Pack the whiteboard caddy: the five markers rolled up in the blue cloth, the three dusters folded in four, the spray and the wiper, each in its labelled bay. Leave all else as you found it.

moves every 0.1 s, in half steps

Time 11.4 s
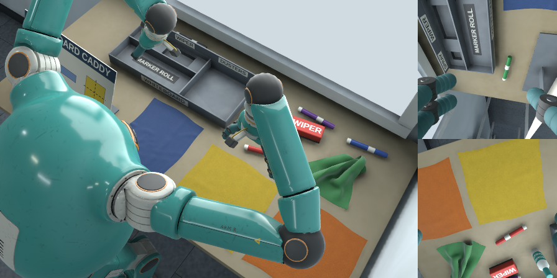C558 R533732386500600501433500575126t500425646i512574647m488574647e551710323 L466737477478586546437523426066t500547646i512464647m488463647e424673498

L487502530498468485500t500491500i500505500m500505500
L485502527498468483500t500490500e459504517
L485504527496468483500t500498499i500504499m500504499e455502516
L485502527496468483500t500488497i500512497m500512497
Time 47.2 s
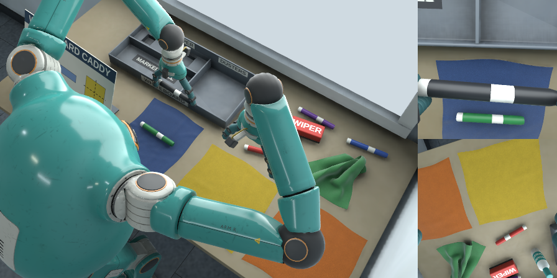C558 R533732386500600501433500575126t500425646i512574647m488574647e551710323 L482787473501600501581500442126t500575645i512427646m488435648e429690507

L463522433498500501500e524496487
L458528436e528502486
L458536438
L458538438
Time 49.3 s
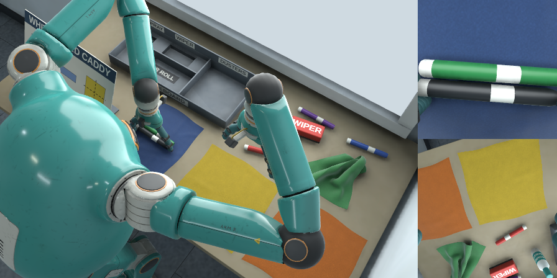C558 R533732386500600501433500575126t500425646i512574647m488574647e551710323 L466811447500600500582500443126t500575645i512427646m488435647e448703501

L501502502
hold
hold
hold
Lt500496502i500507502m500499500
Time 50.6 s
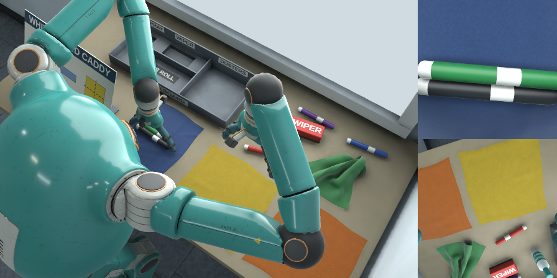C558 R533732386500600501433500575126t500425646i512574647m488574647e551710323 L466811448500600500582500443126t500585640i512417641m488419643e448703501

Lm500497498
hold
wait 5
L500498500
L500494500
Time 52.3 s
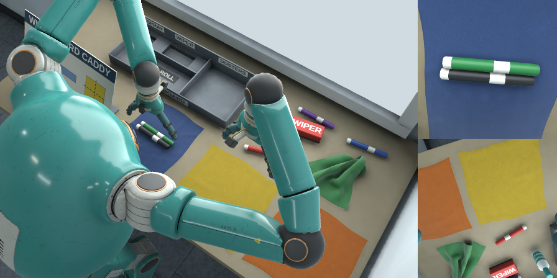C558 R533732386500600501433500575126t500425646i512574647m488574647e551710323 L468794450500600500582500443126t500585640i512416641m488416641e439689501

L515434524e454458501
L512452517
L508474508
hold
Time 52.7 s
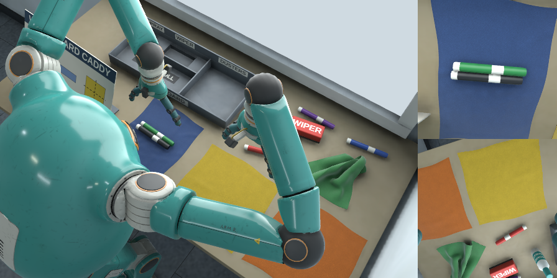C558 R533732386500600501433500575126t500425646i512574647m488574647e551710323 L470783454500600500582500443126t500585640i512416641m488416641e431683502

L500500502
hold
L500498502t500495503i500505503m500504502
L502482507t500494504m500510506
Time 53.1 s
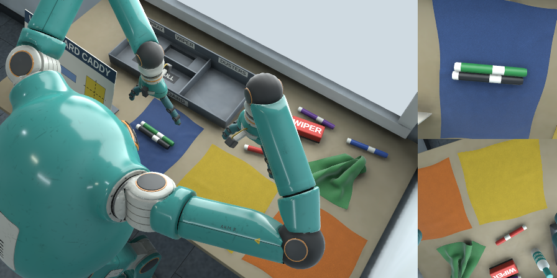C558 R533732386500600501433500575126t500425646i512574647m488574647e551710323 L470782455500600500582500443126t500583641i512418642m488418642e431683502

L504464516i500505503
L501444529t500496502i500505503m500503502
L499430537500502500500t500496502i500504503m500503502
L494428540500504500500i500505503
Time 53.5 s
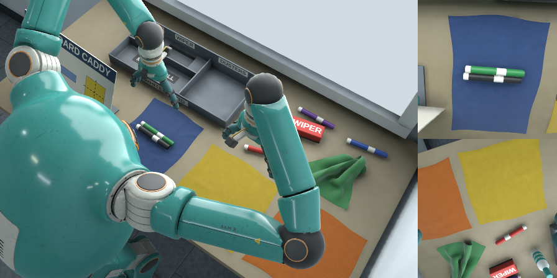C558 R533732386500600501433500575126t500425646i512574647m488574647e551710323 L470769461500600500581500442126t500577644i512423645m488425646e420679504

L490432541t500497502m500502501e435482505
L486436540502502500500i500505502m500504502
L480442538502504500500i500501500m500501500
L472448536500506500500
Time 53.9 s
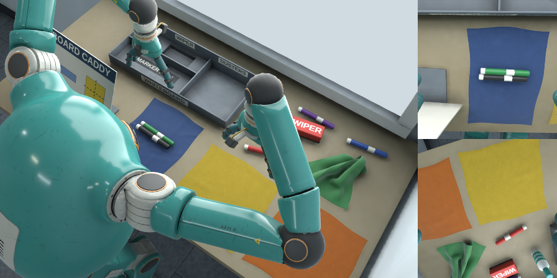C558 R533732386500600501433500575126t500425646i512574647m488574647e551710323 L466755470500600500580500440126t500575646i512427647m488427647e406677506

L466454537500508502500m500499499
L461456540500510502500e435520513
L456458543500510500500m500499500e431526512
L449460547502510500500
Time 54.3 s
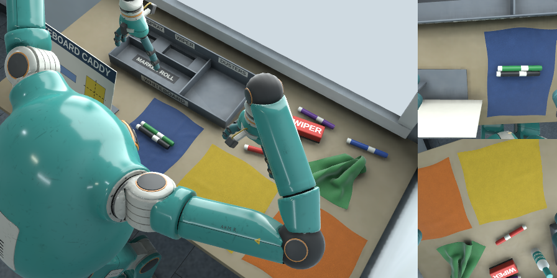C558 R533732386500600501433500575126t500425646i512574647m488574647e551710323 L457745479500600500575499434126t500575646i512426647m488426647e390681508

L445464548502510500500
L440468551500510500500e426540500
L440472551500510502500
L448480543500508502500
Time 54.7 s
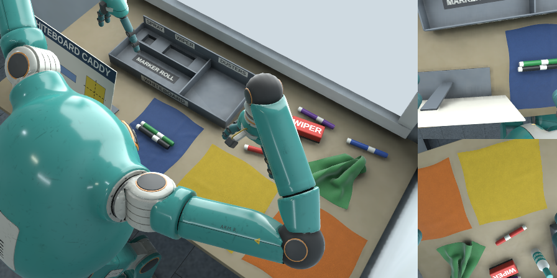C558 R533732386500600501433500575126t500425646i512574647m488574647e551710323 L443739490500600499570499428126t500575646i512426647m488426647e373689508

L462488530502506500500
L480496516
hold
L502500500500500502500
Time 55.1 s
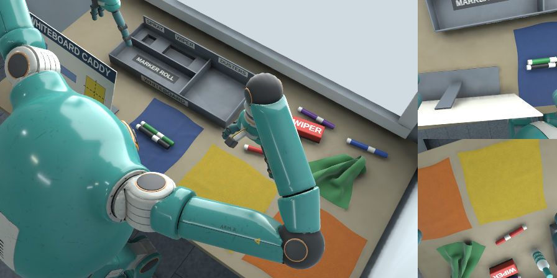C558 R533732386500600501433500575126t500425646i512574647m488574647e551710323 L439738493500600500568500427126t500575646i512426647m488426647e367692507

hold
L500500500
hold
B500497505
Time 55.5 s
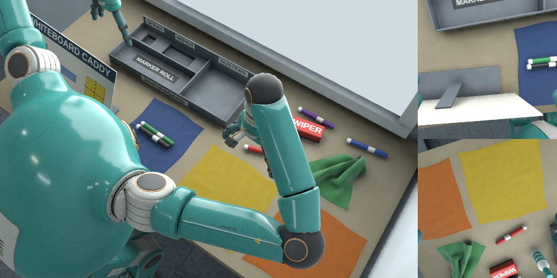C558 R533732386500600501433500575126t500425646i512574647m488574647e551710323 L439738493500600500568500427126t500575646i512426647m488426647e368691507

B500491513
B501484522
B501479530
B501474537
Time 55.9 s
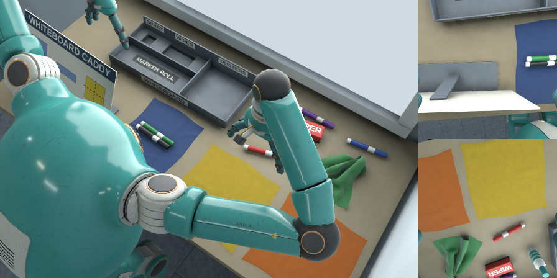C558 R538732389500600501428500569126t500425646i512574647m488574647e559710327 L436738488500600500574500433126t500575646i512426647m488426647e364691499

B502470543
B503467548
B503466550
B503466550
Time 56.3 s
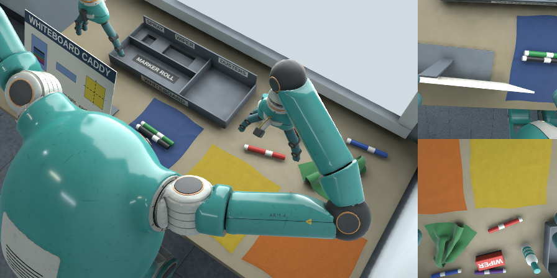C558 R547732396500600501419500558126t500425646i512574647m488574647e576710338 L432738479500600500583500444126t500575646i512426647m488426647e359691480

B502467549
B502469545
B502472540
B502477534
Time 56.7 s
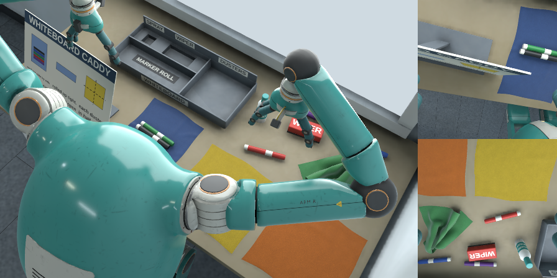C558 R554732403500600501412500547126t500425646i512574647m488574647e591710350 L429738470500600500590500456126t500575646i512426647m488426647e356691461

B501482528
B500488519
B500494509
hold
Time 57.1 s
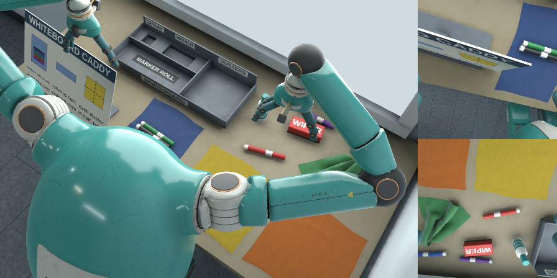C558 R556732406500600501409500542126t500425646i512574647m488574647e597710356 L428738467500600500592500460126t500575646i512426647m488426647e356691452

hold
hold
Rt500494497i500506497m500506497
Rt500485491i500516492m500516492
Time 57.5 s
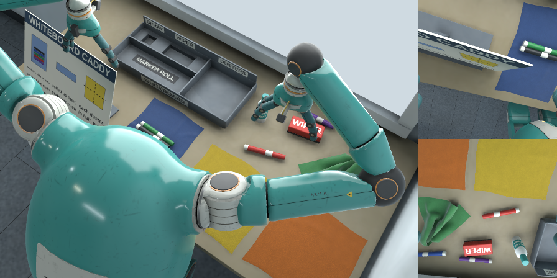C558 R556732406500600501409500542126t500422644i512577645m488577645e597710356 L427738467500600500592500460126t500575646i512426647m488426647e356691452

Rt500478484i500523486m500523486
Rt500479483i500522485m500522485
Ri500515489m500515489
hold
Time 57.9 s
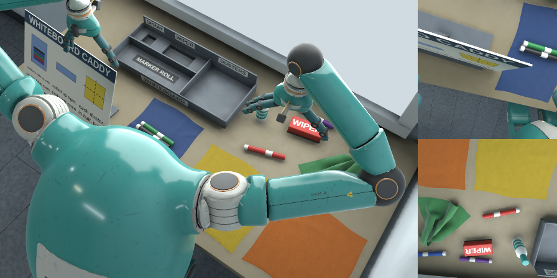C558 R556732406500600501409500542126t500399627i512601630m488601630e597710356 L427738467500600500592500460126t500575646i512426647m488426647e356691452

hold
Ri500501499m500501499
R501502504t500505505i500494503m500494503
R510508517t500512510i500487508m500487508e500498500
R521518532500502500500t500512510i500488507m500488507e498492500
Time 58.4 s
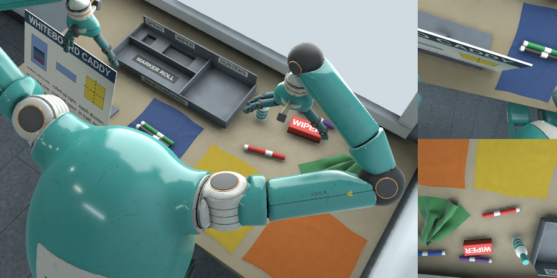C558 R556733408500600501409500542126t500403630i512596633m488596633e597710356 L427738467500600500592500460126t500575646i512426647m488426647e356691452

R531528549502504499500t500502502i500500499m500500499e497490503
R538536563503504497500t500509506i500493504m500493504e499496512
R541540566503504497500t500504503i500495504m500495504e500508525
R541544566502504499500t500508504i500492504m500492504e503522530
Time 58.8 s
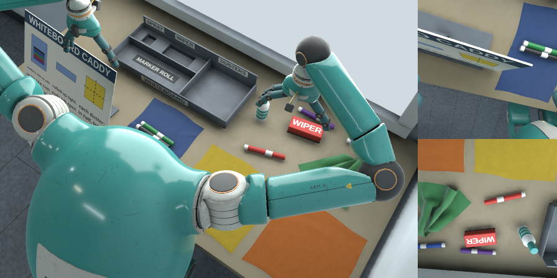C558 R564740420501600502411500545126t500413638i512588637m488588637e597709359 L427738467500600500592500460126t500575646i512426647m488426647e356691452

R540546561502504499500t500518508i500484507m500484507e501522529
R539546561505504497500t500503502i500497502m500497502e502526527
R539548559505504497500t500507504i500494503m500494503e498526533
R539550559503504497500t500490495i500507497m500507497
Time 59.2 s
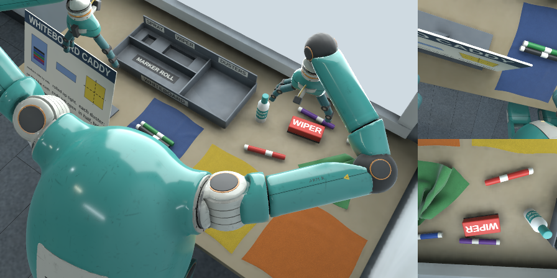C558 R573750434502600503412500548126t500421642i512580642m488580642e597715366 L427738467500600500592500460126t500575646i512426647m488426647e356692452

R539548557503504497500t500492496
R538558555502504499500
R539554553
R537556550502504499500
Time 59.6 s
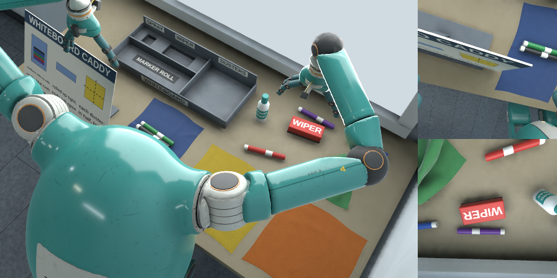C558 R582761446503600505414500550126t500413638i512585639m488585639e596721374 L428738467500600500592500460126t500575646i512426647m488426647e356691452

R538556548
R536558548500502498500
R536564548500504500500
R536566546500504500500
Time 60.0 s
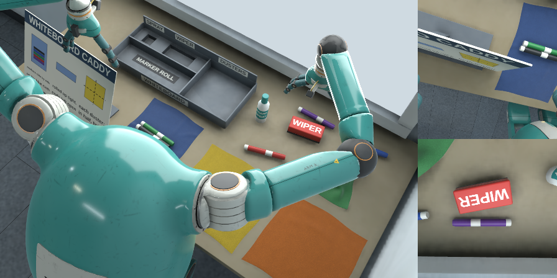C558 R591774457503600504415500553126t500413638i512585639m488585639e593728382 L427738467500600500592500460126t500575646i512426647m488426647e356691452

R535566544
R533564541500502500500
R525552531
R518536521500502498500
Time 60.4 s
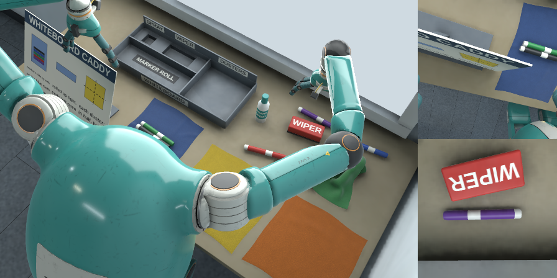C558 R598788465502600504416500554126t500413638i512585639m488585639e588734390 L428738467500600500592500460126t500575646i512426647m488426647e356691452

R510518511
hold
hold
hold
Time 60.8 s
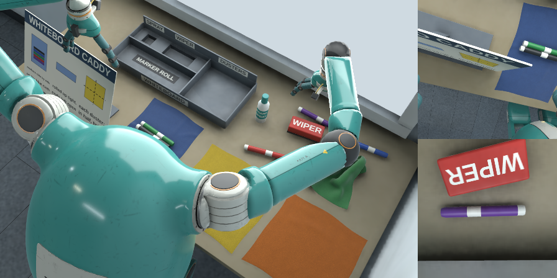C558 R599790467503600504416501555126t500413638i512585639m488585639e588735392 L427738467500600500592500460126t500575646i512426647m488426647e356691452

R502516500
R506532501500502502500
R510546502
R510552502
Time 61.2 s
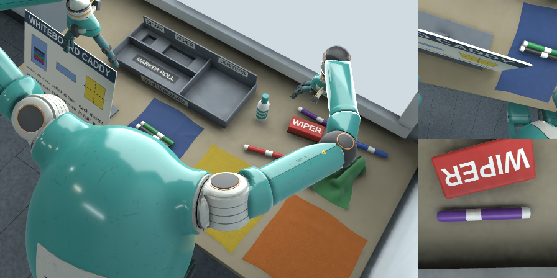C558 R601796467502600504417500556126t500413638i512585639m488585639e587738393 L427738467500600500592500460126t500575646i512426647m488426647e356691452

R506552501498500501500e494518507
R504546501e494514507
R501540502
R500534502
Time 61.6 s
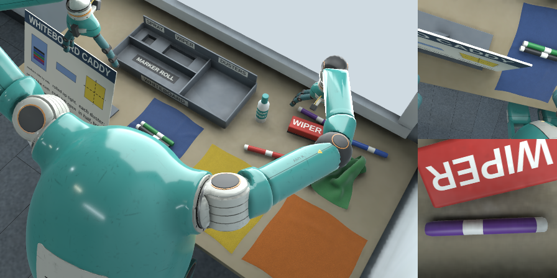C558 R602807468502600503417500556126t500413638i512585639m488585639e585742394 L428737467500600500592500460126t500575646i512426647m488426647e356691452

R500528500
R502516500
R500508500
hold
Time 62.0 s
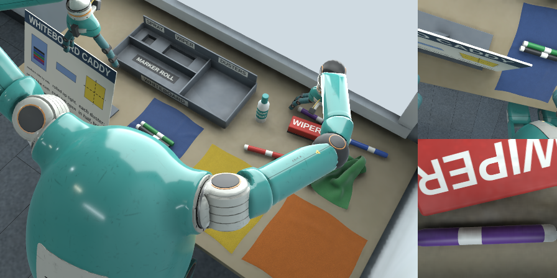C558 R602811468502600502417500556126t500413638i512585639m488585639e584744395 L427738467500600500592500460126t500575646i512426647m488426647e356691452

hold
hold
R501500502t500509506i500493505m500493505
Rt500512508i500490507m500490507
Rt500512506i500489507m500489507
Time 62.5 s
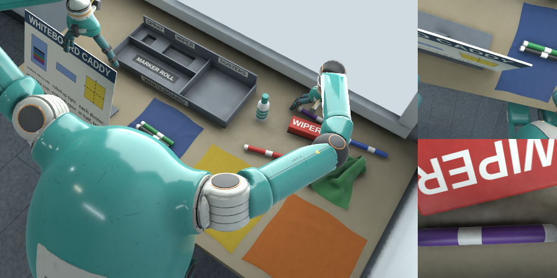C558 R602811468502600503417500556126t500420643i512581643m488581643e584744395 L427738467500600500592500460126t500575646i512426647m488426647e356691452

Rt500502501i500498501m500498501
Rt500506502i500496502m500496502
Rt500510503i500492502m500492502
Rt500514504i500490503m500489503
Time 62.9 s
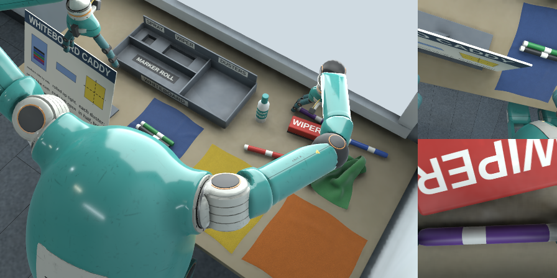C558 R602811468502600503417500556126t500427646i512575646m488576646e584744395 L427738467500600500592500460126t500575646i512426647m488426647e356691452

R500500500m500490503
Rt500513504i500491503m500486505
Rt500512503m500485505
hold
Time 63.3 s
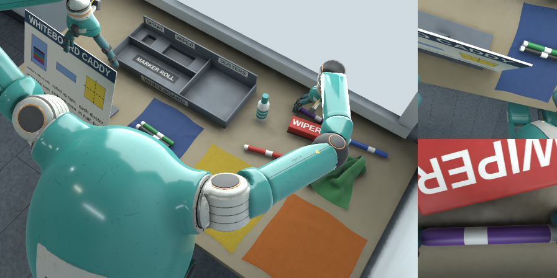C558 R602811468502600503417500556126t500429646i512570648m488576645e584744395 L427738467500600500592500460126t500575646i512426647m488426647e356691452

Ri500495502m500487505
Rt500510503i500497501
Rt500509503i500499501m500487505
Rt500507502i500499500
Rt500506501i500501500m500488504
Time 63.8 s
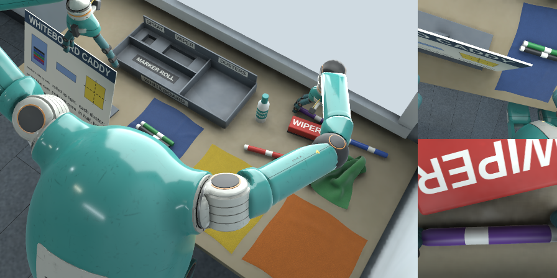C558 R602811468501600503417500556126t500429646i512570648m488577645e584744395 L427738467500600500592500460126t500575646i512426647m488426647e356691452

R500500500t500505501
R500498500m500489504
R500490500t500505502i500502499
R500480500
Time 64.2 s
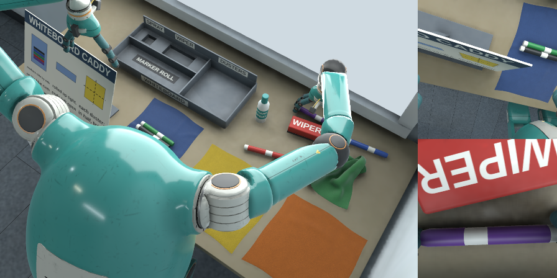C558 R602809468502600503417500556126t500429646i512569648m488577645e584744395 L428738467500600500592500460126t500575646i512426647m488426647e356691452

R501472502t500505502i500503499
R502466500
R500456498m500489504
R499446498t500506502m500488504
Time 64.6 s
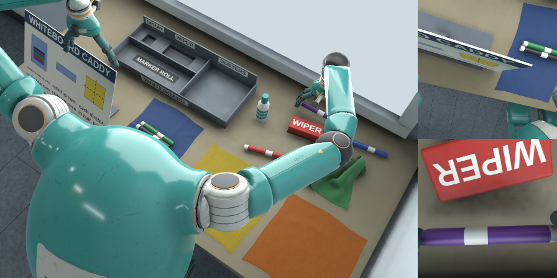C558 R602801468502600503417500556126t500428646i512570648m488577645e586740394 L428738467500600500592500460126t500575646i512426647m488426647e356691452

R497432497t500507502i500502499m500487505
R495422495
R495430495
R498448493
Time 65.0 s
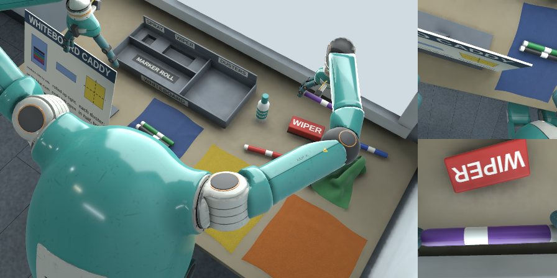C558 R601786467502600503417500556126t500429646i512570648m488577645e588734393 L427738467500600500592500460126t500575646i512426647m488426647e356691452

R499472498t500506502m500488504
R500492500t500505502m500489504
Rt500504501i500503499m500490504
hold
R497498497
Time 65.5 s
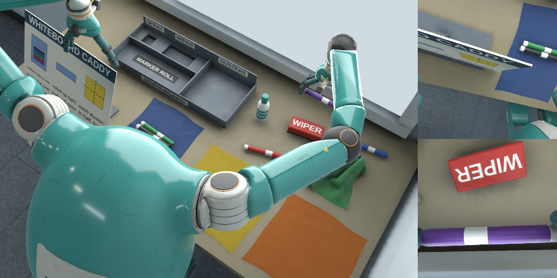C558 R601784466502600503417500556126t500428646i512570648m488577645e588732392 L427738467500600500592500460126t500575646i512426647m488426647e356691452

R487494486t500504501m500491503
R474488471t500503501m500492503e518490467
R455480456498502501500t500502501e522486454
R442476444m500493503e522486452
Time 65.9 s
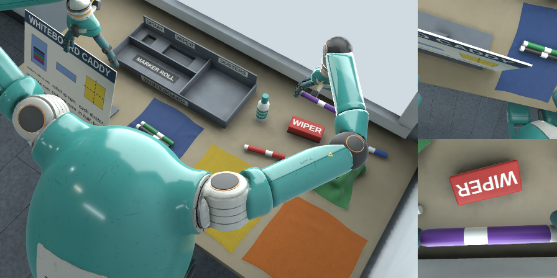C558 R595781460502600502417500556126t500428646i512570648m488577645e591731386 L428738467500600500592500460126t500575646i512426647m488426647e356691452

R435476445497500503500i500504499
R430482448t500504502m500492503
R431488454497500503500m500491503
R431494460t500505502i500502499m500489504
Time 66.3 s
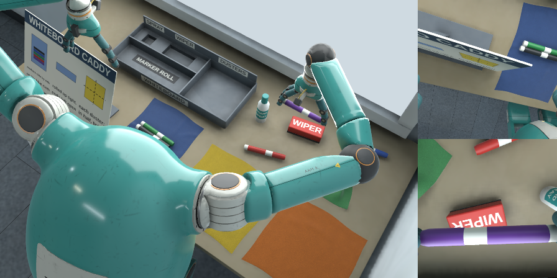C558 R580777449501600501417500556126t500427646i512572647m488576646e595729377 L427738467500600500592500460126t500575646i512426647m488426647e356691452

R430498468t500509502i500498500m500487504
R424500473498502501500t500512503i500495501m500486504
R418502480t500512503
R415504487t500511503m500488504
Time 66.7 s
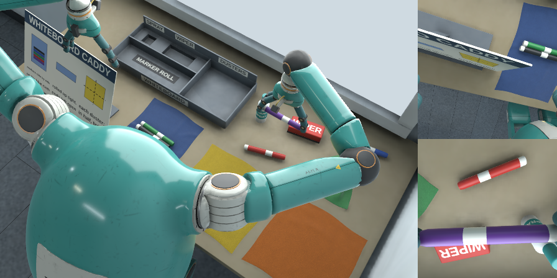C558 R563777443500600500418500557126t500428646i512571647m488575646e594730378 L428738467500600500592500460126t500575646i512426647m488426647e356691452

R411504493t500509503i500499501m500489504
R408506496t500507502i500501500m500490504e483508545
R405506499500500500500
R405506501i500499500m500489504
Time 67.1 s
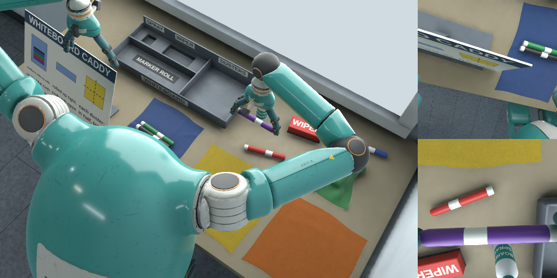C558 R543778442500600500418501557126t500428646i512572647m488576645e590732388 L428738467500600500592500460126t500575646i512426647m488426647e356692452

R405508501
R405508501
R409510502t500505502m500490504e458500562
R411510503502502500500e457486559
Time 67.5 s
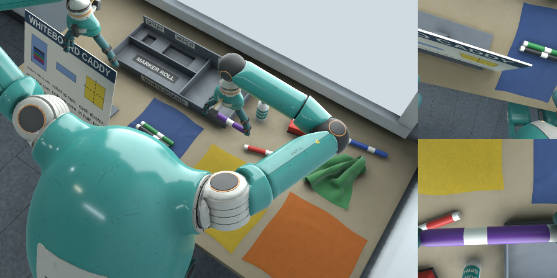C558 R522780442500600499418500557126t500428646i512572647m488576645e581734402 L428738467500600500592500460126t500575646i512426647m488426647e356692452

R412510499t500505502i500501500m500491503e451494558
R412512497i500501500
R414516497t500505502m500492503
R418522498t500506502i500499500m500490504
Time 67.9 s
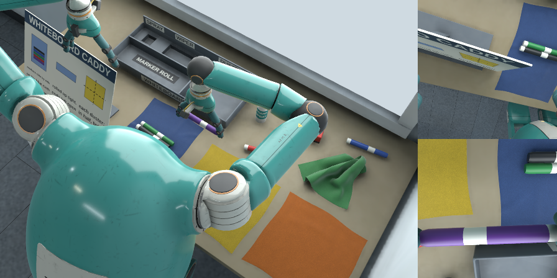C558 R503783442500600500418500558126t500427646i512573647m488576646e569735414 L427738467500600500592500460126t500575646i512426647m488426647e356692452

R418526498t500509503i500497501m500488504
R418528498m500487504
R418532498i500499501m500489504
R416536500i500499500
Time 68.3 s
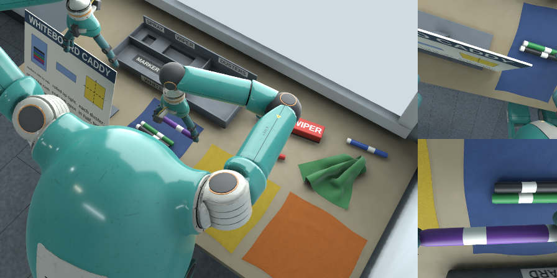C558 R484790442500600500418500558126t500428646i512572647m488575646e555740423 L428738467500600500592500460126t500575646i512426647m488426647e356692452

R418538500
R421538501m500487504
R438530501m500489504
R454522501502502500500
